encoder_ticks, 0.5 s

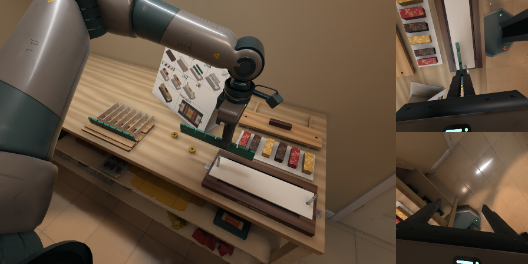R joints 97 85 -92 122 -87 94 -83, 432 -491 125, 0 0 -100, -87 -49 0, 128. L joints 112 20 -108 113 -74 76 -13, 507 43 145, -1 4 -100, -98 18 2, 7. Torso joints 696. Base. Camera 132 21 563, 67 20 -72, 29 -96 0
3152,3016,1007,3431,1063,3120,1106,128,3317,2277,820,3332,1201,2909,1897,7,696,0,0,2048

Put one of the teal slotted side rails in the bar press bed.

3153,3016,1007,3432,1063,3120,1108,128,3290,2068,855,3164,1223,2918,1944,0,696,0,0,2048
